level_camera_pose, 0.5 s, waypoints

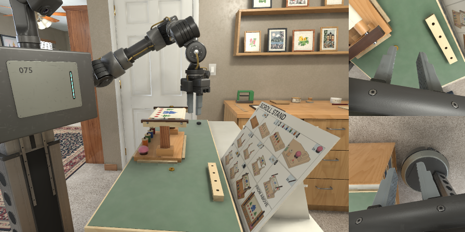R -377 135 168, 0 100 0, -99 0 -12, 31. L 74 158 707, 0 100 0, 61 0 -79, 32. Base. Camera 399, 0 24 97, 100 1 0
R406534292500600500401500488031 L518539427500600500561500421032 B500500500

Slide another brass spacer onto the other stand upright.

L499570417500600500522500402032
